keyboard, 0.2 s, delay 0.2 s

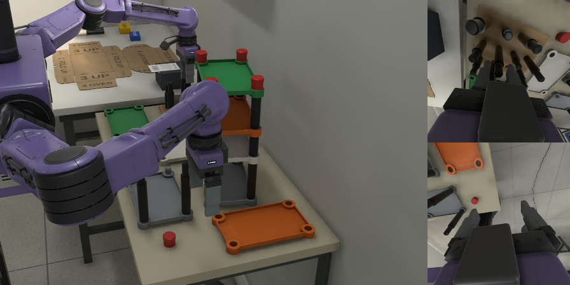R -14 600 855, 0 100 0, 32 0 -95, 94. L -87 671 1683, 0 100 0, 40 0 -92, 38. Base. Camera 821, 1 49 87, 100 -1 0

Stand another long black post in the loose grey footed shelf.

L> x38
